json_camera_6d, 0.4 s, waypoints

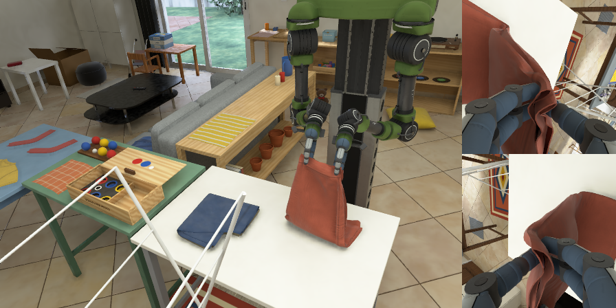R 295 26 1362, -21 98 -3, 30 9 95, 0, tips 0 -5 145, 12 10 148, -12 11 148. L 400 66 1314, -25 96 -8, -31 -16 -94, 0, tips 0 7 145, 12 -8 147, -12 -7 148. Base. Camera 1852, -9 -85 -52
{"right": {"position": [0.295, 0.026, 1.362], "rotation": [-0.928, -0.195, 0.317, 0.304, 0.094, 0.948], "gripper": 0.000, "thumb": [0.000, -0.005, 0.145], "index": [0.012, 0.010, 0.148], "middle": [-0.012, 0.011, 0.148]}, "left": {"position": [0.400, 0.066, 1.314], "rotation": [0.917, 0.212, -0.339, -0.308, -0.163, -0.937], "gripper": 0.000, "thumb": [0.000, 0.007, 0.145], "index": [0.012, -0.008, 0.147], "middle": [-0.012, -0.007, 0.148]}, "base": [0.000, 0.000, 0.000]}

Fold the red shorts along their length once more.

{"right": {"position": [0.298, -0.003, 1.340], "rotation": [-0.930, -0.206, 0.306, 0.301, 0.055, 0.952], "gripper": 0.000, "thumb": [0.000, 0.026, 0.125], "index": [0.012, -0.017, 0.133], "middle": [-0.012, -0.015, 0.134]}, "left": {"position": [0.402, 0.041, 1.291], "rotation": [0.918, 0.216, -0.332, -0.310, -0.127, -0.942], "gripper": 0.000, "thumb": [0.000, -0.022, 0.126], "index": [0.012, 0.017, 0.134], "middle": [-0.012, 0.020, 0.132]}, "base": [0.000, 0.000, 0.000]}
